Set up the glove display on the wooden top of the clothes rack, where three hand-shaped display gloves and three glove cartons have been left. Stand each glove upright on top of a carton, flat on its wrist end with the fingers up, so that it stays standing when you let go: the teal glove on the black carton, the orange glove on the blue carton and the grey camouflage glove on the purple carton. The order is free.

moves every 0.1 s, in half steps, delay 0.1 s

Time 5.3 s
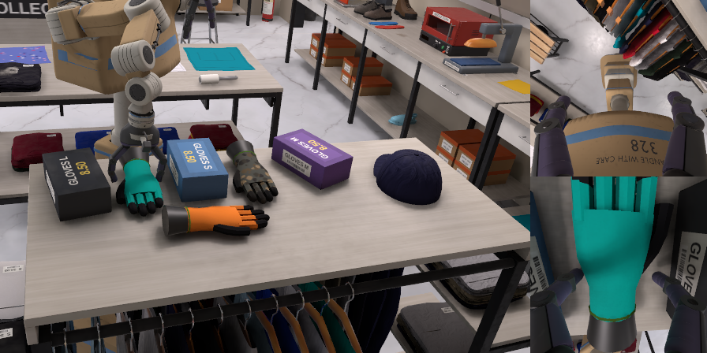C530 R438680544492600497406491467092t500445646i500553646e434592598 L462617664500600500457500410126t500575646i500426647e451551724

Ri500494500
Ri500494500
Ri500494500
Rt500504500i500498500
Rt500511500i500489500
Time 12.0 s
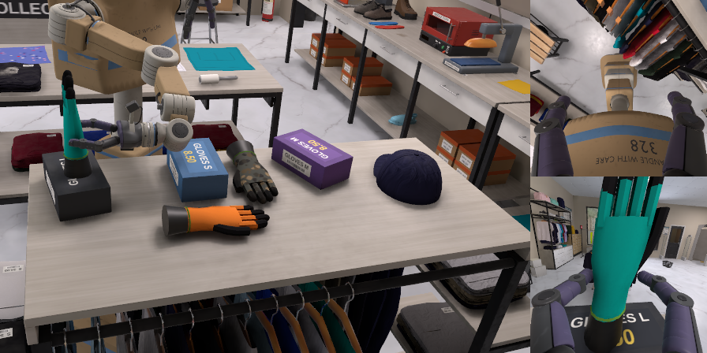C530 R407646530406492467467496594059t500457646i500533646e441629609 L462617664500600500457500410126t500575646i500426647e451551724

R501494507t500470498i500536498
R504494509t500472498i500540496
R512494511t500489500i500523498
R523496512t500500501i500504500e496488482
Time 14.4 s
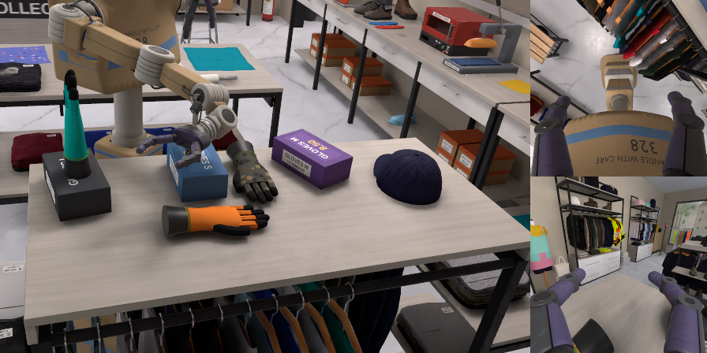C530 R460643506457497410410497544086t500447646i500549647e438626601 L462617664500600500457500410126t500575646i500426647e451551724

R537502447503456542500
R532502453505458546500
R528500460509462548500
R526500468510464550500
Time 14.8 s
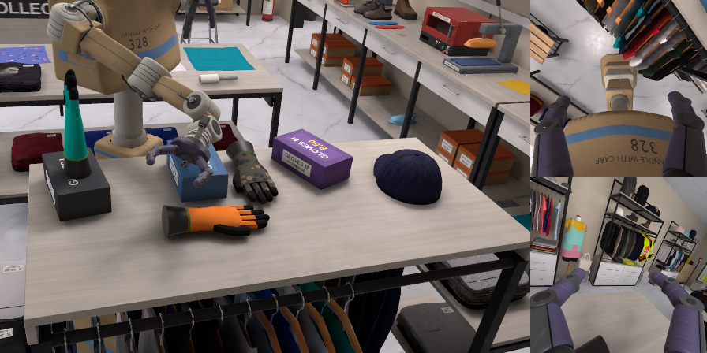C530 R469644493487492401407467515088t500447646i500552647e435635600 L462617664500600500457500410126t500575646i500426647e451551724

R520502475510466550500
R516504479510466553500
R511502483511468551500
R508502489514468550500
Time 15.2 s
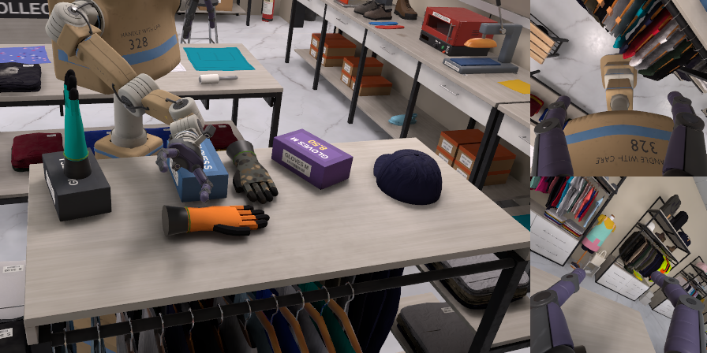C530 R475646487513501401425434490088t500447646i500552647e429647599 L462617664500600500457500410126t500575646i500426647e451551724

R506504497517468550500
R502504501520468547500
R497506505523468546500
R494506511524468544500
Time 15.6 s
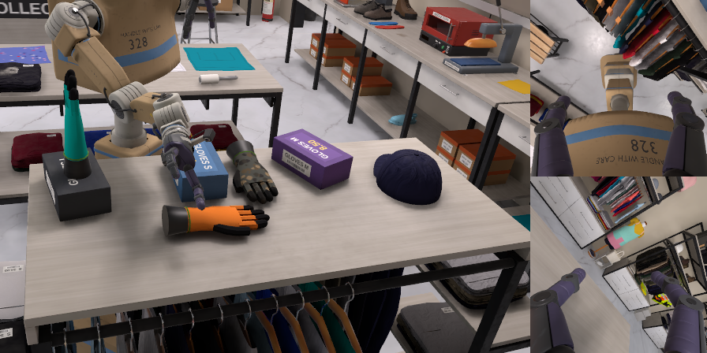C530 R477648485531522408458416465088t500447646i500552647e424651595 L462617664500600500457500410126t500575646i500426647e451551724

R492508516528468542500
R489508521534468538500
R486512526537468533500
R482514534539466532500
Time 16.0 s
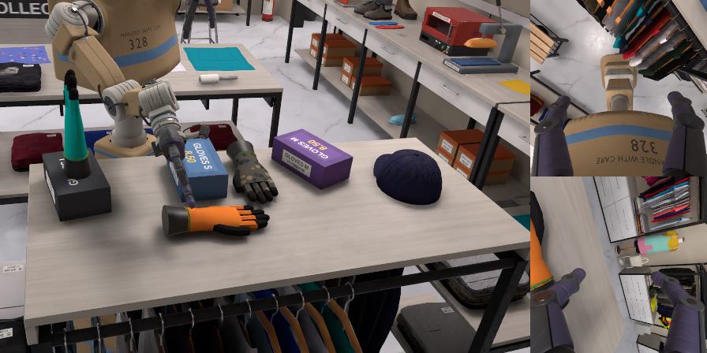C530 R475652489540552424494419442088t500447646i500552647e421647588 L462617664500600500457500410126t500575646i500426647e451551724

R478516541544466528500
R474520545547468523500
R472524553545472517500
R472528557539478512500
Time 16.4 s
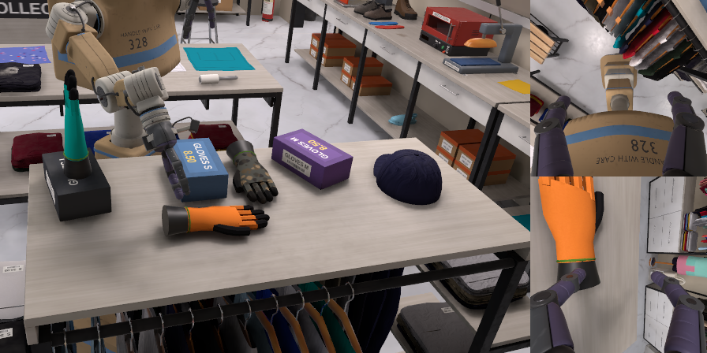C530 R471657498543578455525442422088t500447646i500552647e419638580 L462617664500600500457500410126t500575646i500426647e451551724

R478530550524488506500
R486528535
R493516521
R496504512
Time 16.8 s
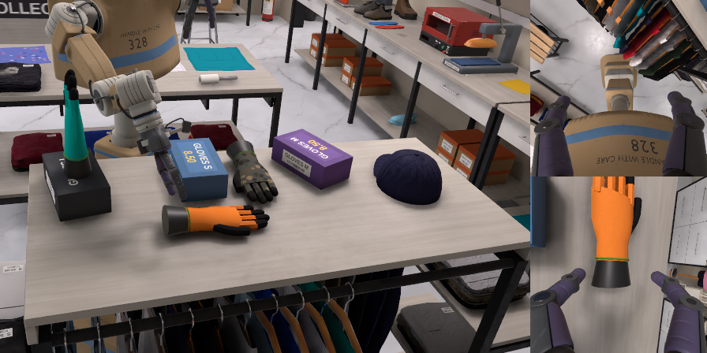C530 R467664507542585469533454417088t500447646i500552647e417640580 L462617664500600500457500410126t500575646i500426647e451551725

hold
hold
R506516497
R515536490
R519544490
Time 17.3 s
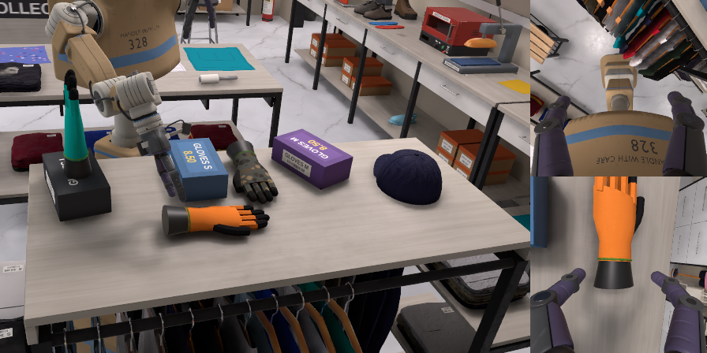C530 R468666506542585470533454417088t500447646i500552647e417641580 L462617664500600500457500410126t500575646i500426647e451551724

R519540490500500500500
R514530494
R508520498
R504510500
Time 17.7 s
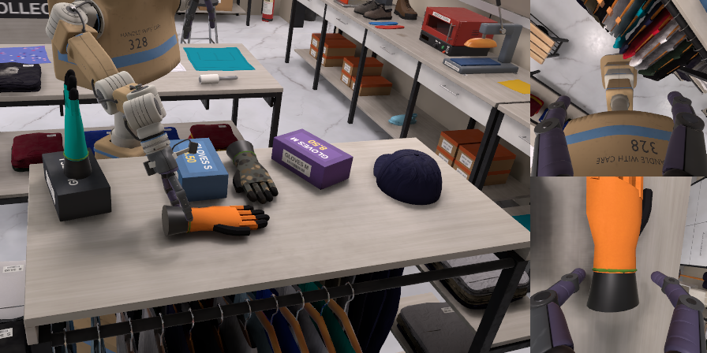C530 R472675503542586471533455417088t500447646i500552647e419639580 L462617664500600500457500410126t500575646i500426647e451551724

hold
hold
hold
R498500504t500513500i500489500
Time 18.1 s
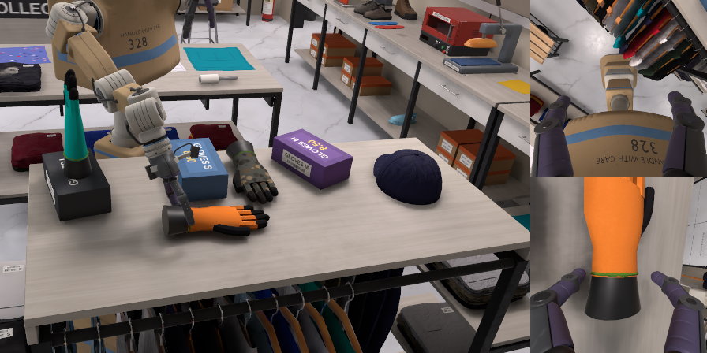C530 R473677503542586470533455417088t500448646i500552647e419638580 L462617664500600500457500410126t500575646i500426647e451551724

R497502505
R497504505i500489500
R497502505t500493500i500488500
R497500505i500488500
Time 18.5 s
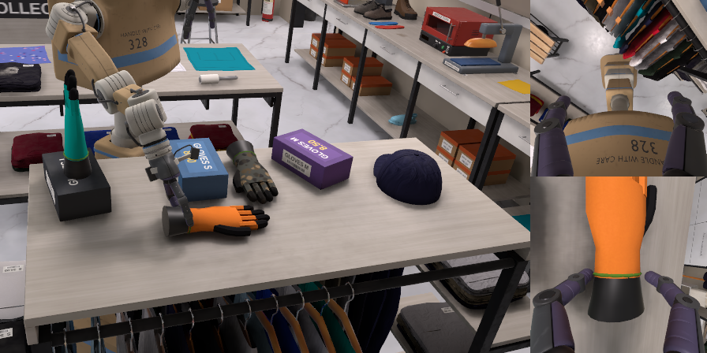C530 R473678503542586470533455417067t500459646i500542647e419639580 L462617664500600500457500410126t500575646i500426647e451551724

R497502505i500488500
Rt500496499i500497499
Rt500502500i500492498
Rt500507499i500485496
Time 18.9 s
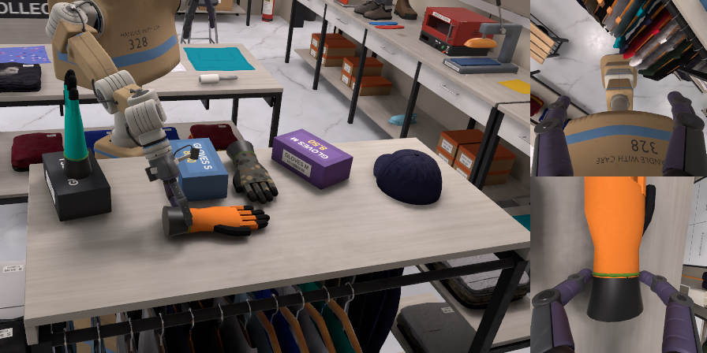C530 R473678503542585470533455417061t500457646i500535647e419638580 L462617664500600500457500410126t500575646i500426647e451551724

R497504505t500508499i500483496
Rt500512499i500479496
Rt500512499i500479496
Ri500479496
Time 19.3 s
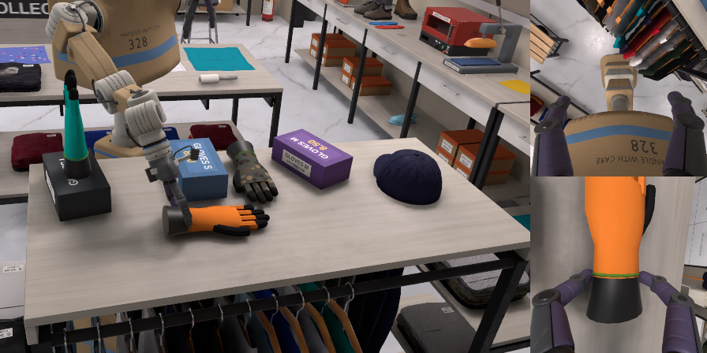C530 R473678503542585470533455417054t500461646i500531646e419639580 L462617664500600500457500410126t500575646i500426647e451551724

Rt500511499
hold
hold
R476498507502514501500
R452496509503526499500
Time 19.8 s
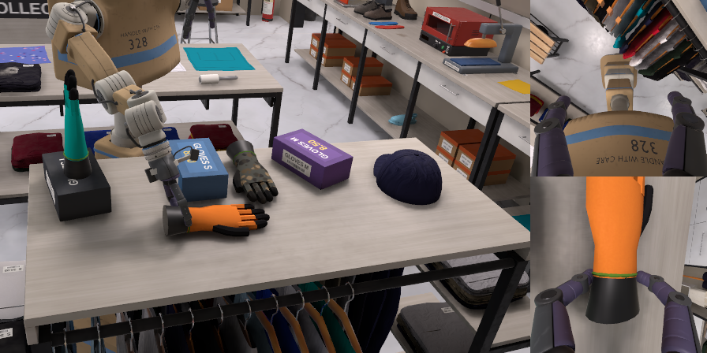C530 R473678503542585470532455417050t500463646i500530646e419639580 L462617664500600500457500410126t500575646i500426647e451551724

R436496518501534498500
R429496528500538500500
R429496539500538500500
R435496545500534500500t500513498i500481495
